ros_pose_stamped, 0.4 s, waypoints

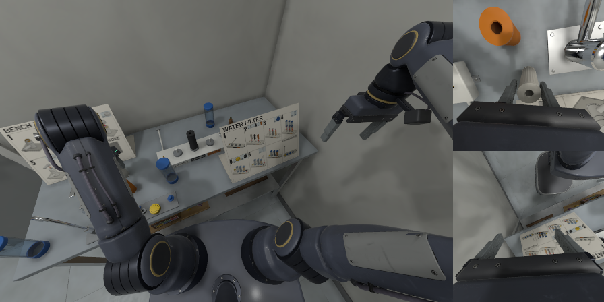R 316 -371 394, 0 0 -100, 0 100 0, 110. L 458 499 88, 0 0 -100, -11 99 0, 48. Base. Camera 46 -5 720, 59 -4 -80, -7 -100 0
right_pose: {position: {x: 0.3156, y: -0.3710, z: 0.3942}, orientation: {x: -0.001, y: -1.000, z: 0.000, w: 0.000}}
right_gripper: {position: 0.1100}
left_pose: {position: {x: 0.4578, y: 0.4994, z: 0.0879}, orientation: {x: -0.053, y: 0.999, z: 0.000, w: 0.000}}
left_gripper: {position: 0.0478}
base: {forward: 0.0000, left: 0.0000, turn_left: 0.000}

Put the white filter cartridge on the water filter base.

right_pose: {position: {x: 0.3157, y: -0.3712, z: 0.3941}, orientation: {x: -0.001, y: -1.000, z: 0.000, w: 0.000}}
left_pose: {position: {x: 0.4579, y: 0.4993, z: 0.0943}, orientation: {x: -0.053, y: 0.999, z: 0.000, w: 0.000}}
left_gripper: {position: 0.0344}
